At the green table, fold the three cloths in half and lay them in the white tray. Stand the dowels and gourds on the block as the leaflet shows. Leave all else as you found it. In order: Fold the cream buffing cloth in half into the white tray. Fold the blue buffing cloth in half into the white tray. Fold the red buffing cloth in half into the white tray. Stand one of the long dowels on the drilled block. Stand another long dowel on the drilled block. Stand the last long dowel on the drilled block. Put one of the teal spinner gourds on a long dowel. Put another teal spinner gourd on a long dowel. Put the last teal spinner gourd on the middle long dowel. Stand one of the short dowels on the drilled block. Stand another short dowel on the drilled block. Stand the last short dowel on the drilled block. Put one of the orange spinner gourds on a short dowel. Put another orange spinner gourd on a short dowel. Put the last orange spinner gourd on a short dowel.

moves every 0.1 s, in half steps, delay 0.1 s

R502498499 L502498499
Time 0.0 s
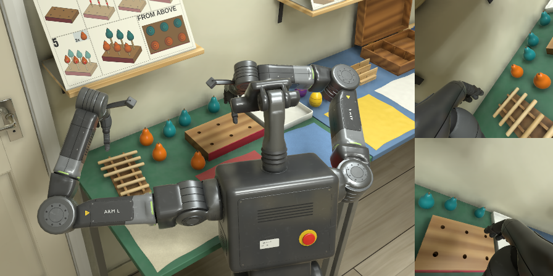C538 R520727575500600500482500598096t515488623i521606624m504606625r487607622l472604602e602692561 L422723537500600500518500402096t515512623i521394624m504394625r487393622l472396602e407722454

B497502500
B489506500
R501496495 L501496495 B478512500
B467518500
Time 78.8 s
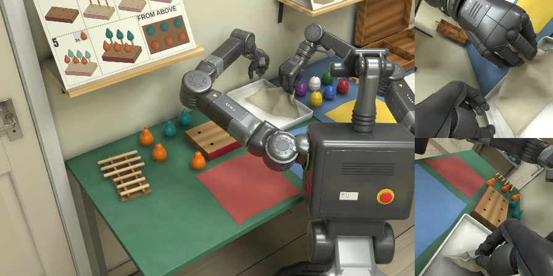C538 R578741627500600500418500443000t514540625i521549625m506549626r488547622l473549609e651707591 L546736649486597521418500443025t515473625i521433626m504434625r488433621l472431609e491698562

R485490495 L484490488
R483488491 L484490488
R483488491 L483490487
R483490491 L485490486
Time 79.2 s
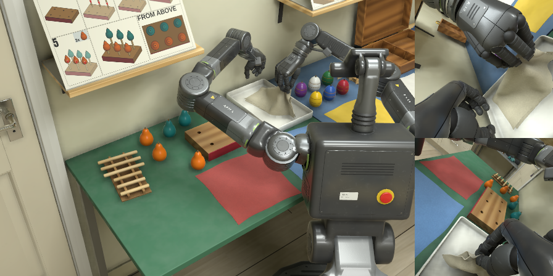C538 R574739626500600499417499444000t514540625i521549625m506549626r488547622l473549609e647706590 L542735647486597521418500443025t515473625i521433626m504434625r488433621l472431609e489699559

R487492494 L490490490
R493494495 L493492492
R497496495
hold
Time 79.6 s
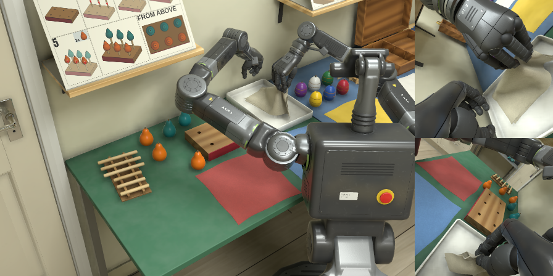C538 R572738625500600499418500443000t514540625i521549625m506549626r488547622l473549609e643705589 L540734645486597521418500443025t515473625i521433626m504434625r488433621l472431609e487699557

hold
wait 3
R504498495
hold
hold
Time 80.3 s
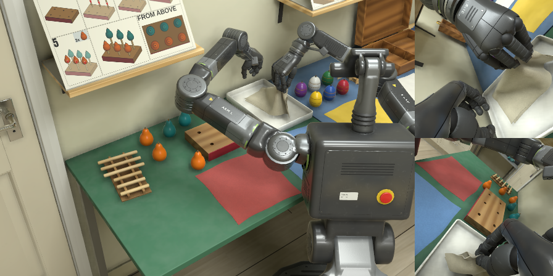C538 R571738625500600499418500443000t514540625i521549625m506549626r488547622l473549609e643705589 L540734645486597521418500443025t515473625i521433626m504434625r488433621l472431609e487699557

hold
hold
R497496495
R493494492
R489494488
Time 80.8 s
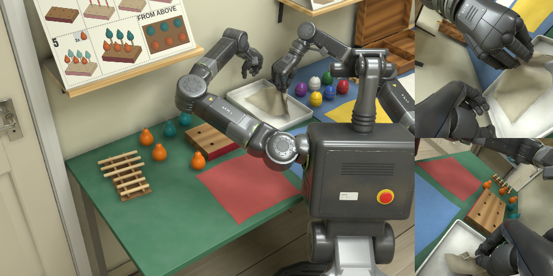C538 R571738625500600499418499443000t514540625i521549625m506549626r488547622l473549609e643705589 L540734645486597521418500443025t515473625i521433626m504434625r488433621l472431609e487699557

R485494486
R484496484
R484496484503500501500
R484498484
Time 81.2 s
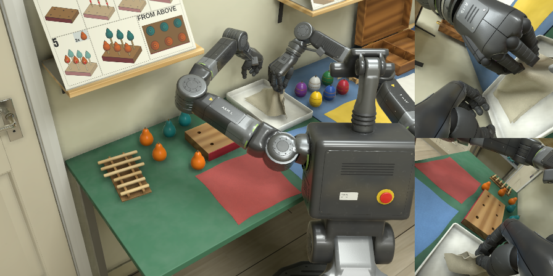C538 R567737622500600500417500444000t514540625i521549625m506549626r488547622l473549609e641705589 L540734645486597521418500443025t515473625i521433626m504434625r488433621l472431609e487699557

R484498484
R484498484
R484500484
R486502483500498500500
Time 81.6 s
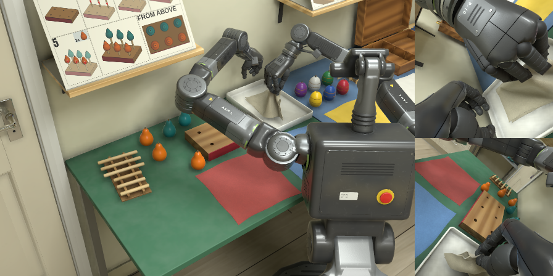C538 R564737620500600501417500444000t514540625i521549625m506549626r488547622l473549609e640705588 L540734645486597521418500443025t515473625i521433626m504434625r488433621l472431609e487699557

R488506484
R496512489500500500500
R505516493
R511518496
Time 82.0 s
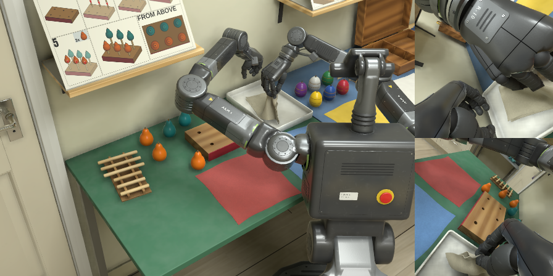C538 R561739617500600500418500443000t514540625i521549625m506549626r488547622l473549609e639706588 L540734645486597521418500443025t515473625i521433626m504434625r488433621l472431609e487699557

R514518496e513504506
R515518498499500503500
R515516498498500504500
R518516499498500504500
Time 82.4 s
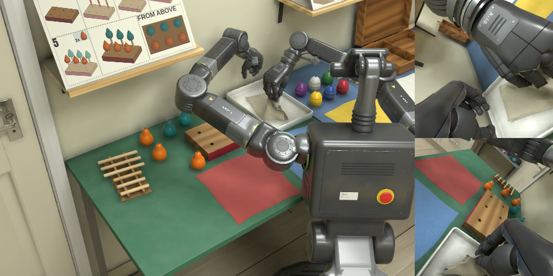C538 R564744617499600500418499443000t514540625i521549625m506549626r488547622l473549609e643707590 L540733645486597521418500443025t515473625i521433626m504434625r488433621l472431609e487699557

R519514501498500504500
R519514501498500504500
R519514501496500505500
R520512502 L501496497
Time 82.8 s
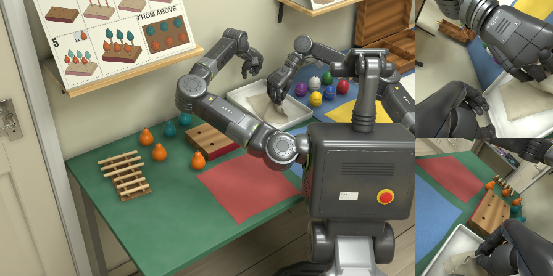C538 R567747618496600498418496443000t514540625i521549625m506549626r488547622l473549609e648711591 L540734645486597521418500443025t515473625i521433626m504434625r488433621l472431609e487699557

R520512502498500504500
R520510502499500505500
R520510502497500506500
R520512502
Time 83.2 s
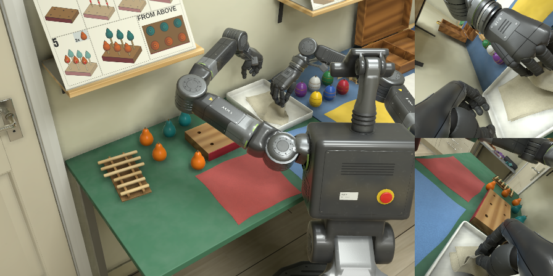C538 R570750619493600496418492443000t514540625i521549625m506549626r488547622l473549609e653714593 L540734645486597521418500443025t515473625i521433626m504434625r488433621l472431609e487699557

R520514502498500504500
R520514502498500504500
R520514502498500504500
R519512501498500504500
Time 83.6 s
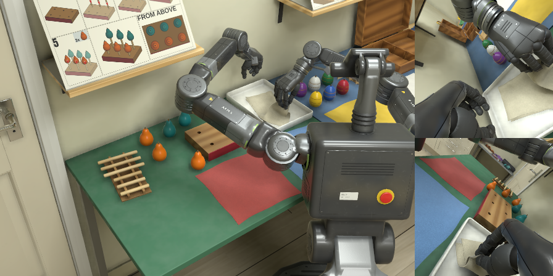C538 R574753620490599494418489443000t514540625i521549625m506549626r488547622l473549609e657717593 L540733645486597521418500443025t515473625i521433626m504434625r488433621l472431609e487699557

R517512502498500504500
R518514503
R518514503498500504500
R520512502
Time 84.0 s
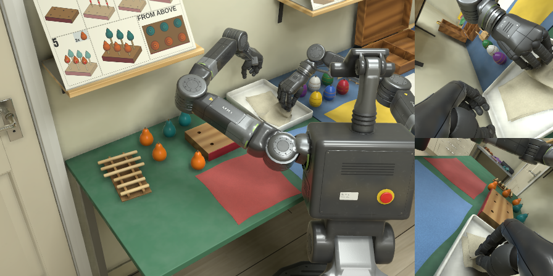C538 R577757620488599492419486443000t514540625i521549625m506549626r488547622l473549609e661720594 L540733645486597521418500443025t515473625i521433626m504434625r488433621l472431609e487699557

R520512502498500504500
R517512502498500504500e512508500
R518514503498500504500
R518514503498500504500
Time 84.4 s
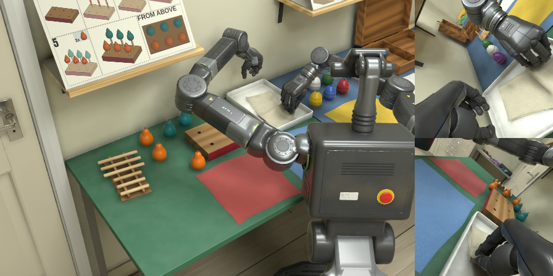C538 R581760621486599491419483444000t514540625i521549625m506549626r488547622l473549609e664723594 L540734645486597521418500443025t515473625i521433626m504434625r488433621l472431609e487699557

R518512503
R515508503
R512506500498500501500
R506504499
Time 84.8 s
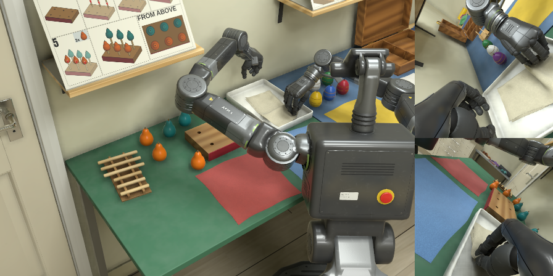C538 R584762622484598490419481444000t514540625i521549625m506549626r488547622l473549609e667725594 L540733645486597521418500443025t515473625i521433626m504434625r488433621l472431609e487699557

R503500498
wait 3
L510500501499500498500
L517506506
L528510512496500498500
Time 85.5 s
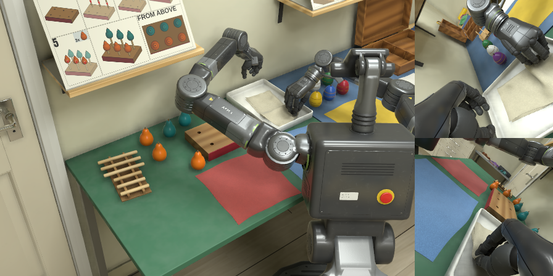C538 R584763622484598489420481444000t514540625i521549625m506549626r488547622l473549609e667726594 L540734645486597520418500443025t515473625i521433626m504434625r488433621l472431609e487699557

L531514514496500498500
L534518515495502496500
L533520513495502496500e519508528
L533520513495500496500e520510530
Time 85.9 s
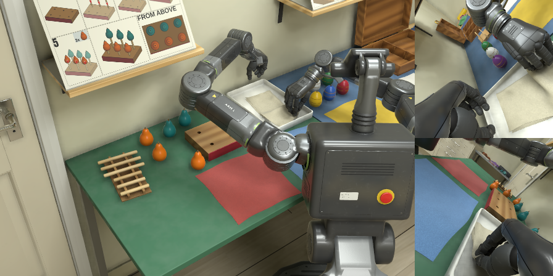C538 R584763622484598489420481444000t514540625i521549625m506549626r488547622l473549609e667726594 L546737648488598518418500443025t515473625i521433626m504434625r488433621l472431609e491699562

L532524512495500496500
L529524511495500496500
L527526510495500496500
L528528509495500496500
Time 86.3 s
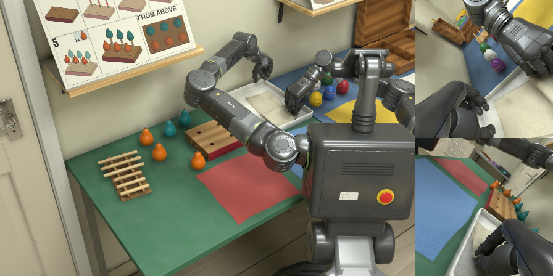C538 R584763622484598489420481444000t514540625i521549625m506549626r488547622l473549609e667726594 L552742651491599514417501444025t515473625i521433626m504434625r488433621l472431609e494700567

L526530508495500496500
L524532505495500496500
L521534504495500496500
L520534502
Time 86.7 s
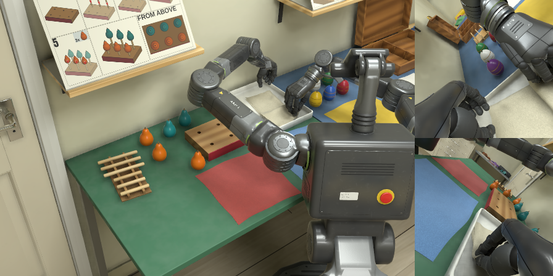C538 R584763622484598489420481444000t514540625i521549625m506549626r488547622l473549609e667726594 L558749653494599510417501444025t515473625i521433626m504434625r488433621l472431609e497702571

L517536502e511502512
L516536500
L513536499
L511530498
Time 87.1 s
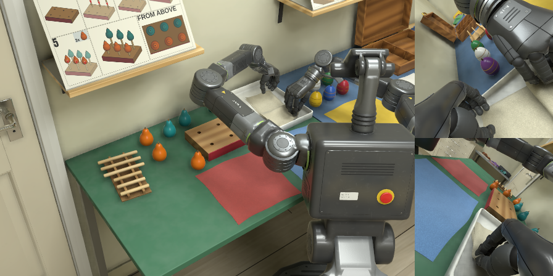C538 R584763622484598489420481444000t514540625i521549625m506549626r488547622l473549609e667726594 L561757654496600508417501444025t515473625i521433626m504434625r488433621l472431609e499703573

L507520496
L505508497
hold
hold
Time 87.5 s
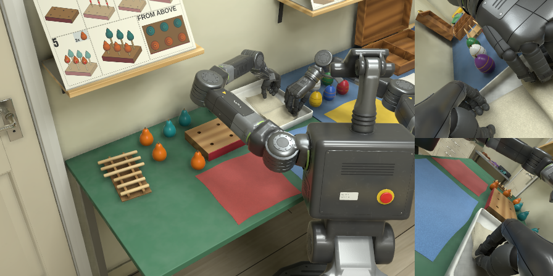C538 R584763622484598489420481444000t514540625i521549625m506549626r488547622l473549609e667726594 L562762653496600509417501444025t515473625i521433626m504434625r488433621l472431609e499705574

hold
L501498497
L501500497
L499502498
L499504498
L501504497501498502500
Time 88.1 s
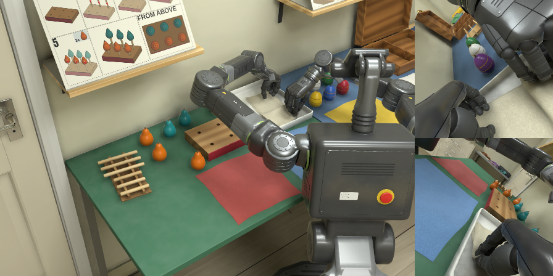C538 R584763622484598489420481444000t514540625i521549625m506549626r488547622l473549609e667726594 L562763653496600509417501444025t515473625i521433626m504434625r488433621l472431609e499705574

L501504497
L502502499
L502502499
hold
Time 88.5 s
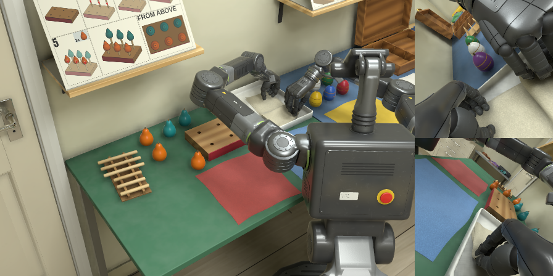C538 R584763622484598489420481444000t514540625i521549625m506549626r488547622l473549609e667726594 L562764653495599509418501443025t515473625i521434626m504434625r488433621l472431609e499705574

hold
L497500499
L497500502t500499499
L493500504
L491500505
L491500505500502500500
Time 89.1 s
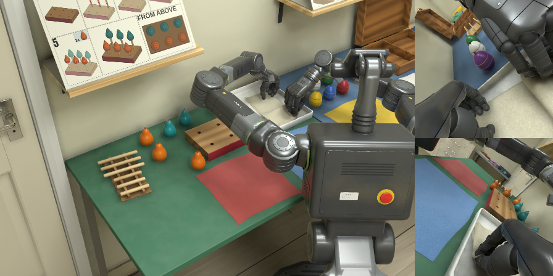C538 R584763622484598489420481444000t514540625i521549625m506549626r488547621l473549609e667726594 L561764654495599509418501443024t515472624i521434626m504434625r488433621l472431609e499705574

L491500505
L491500508
L491500508
L491500505
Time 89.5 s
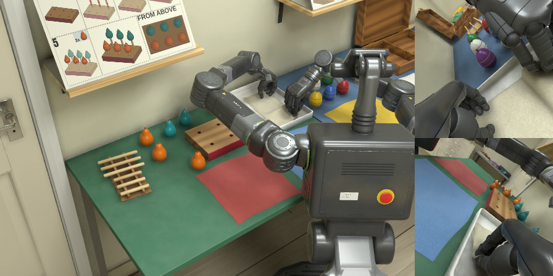C538 R584763622484598489420481444000t514540625i521549625m506549626r488547621l473549609e667726594 L559764656496599509417502444024t515472624i521434626m504434625r488433621l472431609e499706574

L491500505i500500499e508494507
L491500505
L492500507t500500501
L492500507i500499500r500501500l500502500
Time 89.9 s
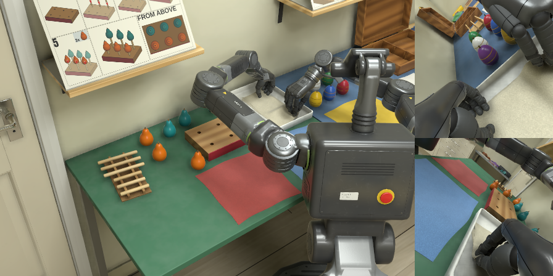C538 R584763622484598489420481444000t514540625i521549625m506549626r488547621l473549609e667726594 L557764657495599509417501444024t515472624i521434625m504434625r488433621l472431609e500706575

L492498507t500494499i500502500m500502499r500505500l500505500
L493498504t501488497i500506499m500504499r500506500l500506500
L497498502
Lt500496499i500503500
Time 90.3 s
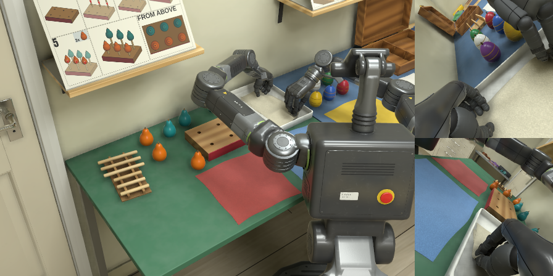C538 R584763622484598489420481444000t514540625i521549625m506549626r488547621l473549609e667726594 L555764659495599509417501444017t516467623i521436624m504435625r488437621l472435609e500706575

Lt499502501i500500501r500502500l500502500
L502498499t499505502i500499501
Lm500500501r500502500l500502500
Lm500501501r500502500l500502500
Lt500502500r500502500
Ll500502500
